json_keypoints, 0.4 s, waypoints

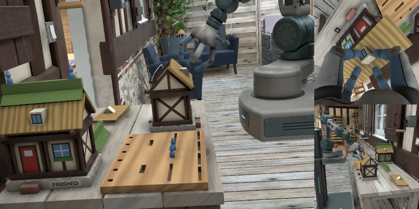R 317 -296 240, 58 1 -81, 81 0 58, 50, tips 0 -35 157, 35 0 158, 0 35 157, -35 0 158. Base. Camera 315 1115 460, 10 -96 -25, -99 -8 -10
{"arm": {"points": [247.5, -296.6, 337.9, 288.9, -295.7, 219.9, 346.0, -295.7, 260.8], "thumb": [0.0, -34.6, 157.5], "index": [34.8, 0.0, 157.8], "middle": [0.0, 34.6, 157.1], "ring": [-34.6, 0.0, 157.7]}, "base": [0.0, 0.0, 0.000]}

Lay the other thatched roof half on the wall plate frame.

{"arm": {"points": [296.9, -297.3, 414.9, 280.6, -296.5, 291.0, 349.8, -296.7, 301.6], "thumb": [0.0, -34.7, 157.5], "index": [34.6, 0.0, 157.8], "middle": [0.0, 34.7, 157.0], "ring": [-34.5, 0.0, 157.7]}, "base": [0.0, 0.0, -0.001]}
